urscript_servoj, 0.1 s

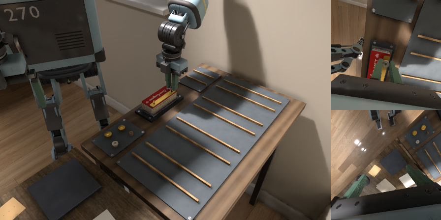R joints 98 27 -82 107 -94 96 -101, 425 -80 255, 0 0 -100, 0 100 0, 110. L joints 24 90 -53 136 55 -62 -5, 220 385 72, 0 0 -100, 87 50 0, 19. Torso joints 487. Base. Camera 976 110 627, -73 24 -64, 32 95 -2
servoj([1.7117, 0.4654, -1.4341, 1.8598, -1.6470, 1.6808, -1.7580]) # right
rq_move(0) # right
servoj([0.4268, 1.5691, -0.9330, 2.3767, 0.9646, -1.0781, -0.0856]) # left
rq_move(211) # left
set_torso([0.487])
set_base([0.000, 0.000, 0.0000])

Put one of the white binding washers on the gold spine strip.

servoj([0.4215, 1.5568, -0.9373, 2.3657, 0.9521, -1.0764, -0.0854]) # left
rq_move(225) # left
set_base([0.000, 0.000, -0.0001])
